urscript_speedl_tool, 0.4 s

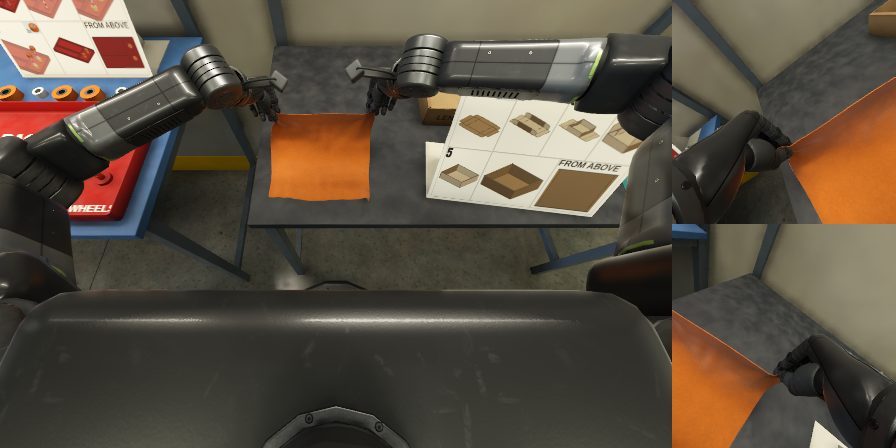R 91 442 486, -11 99 5, -7 -6 100, 0, tips 15 53 121, 23 53 127, 4 50 127, -13 47 122, -27 49 109. L -157 459 484, 11 99 5, -7 6 -100, 0, tips 17 -48 123, 23 -55 127, 5 -50 126, -13 -47 122, -28 -49 110. Base. Head 0 66. Camera 574, 0 92 39, 100 0 0

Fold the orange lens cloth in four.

speedl(in_tool([0.016, -0.163, 0.015, -0.46, -0.03, 0.03]), a=5) # right
rq_move(255) # right
set_thumb([0.000, 0.000, 0.000]) # right
set_index([0.000, 0.000, 0.000]) # right
set_middle([0.000, 0.000, 0.000]) # right
set_ring([0.000, 0.000, 0.000]) # right
set_little([0.000, 0.000, 0.000]) # right
speedl(in_tool([0.006, 0.140, 0.009, 0.45, -0.01, -0.05]), a=5) # left
rq_move(255) # left
set_thumb([0.000, 0.000, 0.000]) # left
set_index([0.000, 0.000, 0.000]) # left
set_middle([0.000, 0.000, 0.000]) # left
set_ring([0.000, 0.000, 0.000]) # left
set_little([0.000, 0.000, 0.000]) # left
set_base([0.000, 0.000, 0.000])
set_head([0.00, 0.00])
